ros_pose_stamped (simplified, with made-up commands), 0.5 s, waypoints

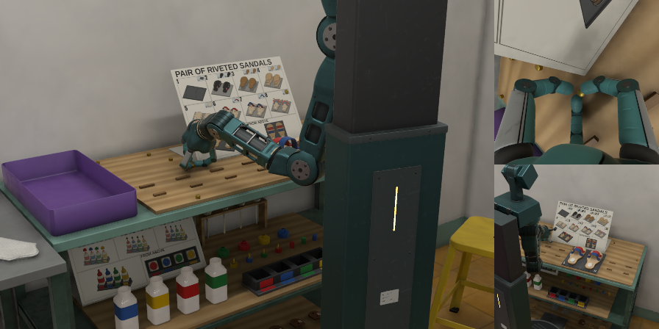R 512 266 18, 50 13 -86, -83 -22 -52, 14, tips 0 -15 136, 13 8 136, -14 8 136. Base. Camera -1265 717 636, 89 -32 -32, -34 -94 -1
pose: {position: {x: 0.5119, y: 0.2658, z: 0.0180}, orientation: {x: -0.764, y: 0.587, z: -0.164, w: 0.211}}
gripper: {position: 0.0139}
thumb: {thumb_x: 0.0000, thumb_y: -0.0145, thumb_z: 0.1360}
index: {index_x: 0.0135, index_y: 0.0078, index_z: 0.1365}
middle: {middle_x: -0.0136, middle_y: 0.0078, middle_z: 0.1364}
base: {forward: 0.0000, left: 0.0000, turn_left: 0.000}

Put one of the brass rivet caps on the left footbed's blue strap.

pose: {position: {x: 0.5119, y: 0.2659, z: 0.0180}, orientation: {x: -0.764, y: 0.587, z: -0.164, w: 0.212}}
gripper: {position: 0.0000}
thumb: {thumb_x: 0.0000, thumb_y: -0.0084, thumb_z: 0.1322}
index: {index_x: 0.0034, index_y: 0.0017, index_z: 0.1294}
middle: {middle_x: -0.0035, middle_y: 0.0018, middle_z: 0.1293}
base: {forward: 0.0000, left: 0.0000, turn_left: 0.001}
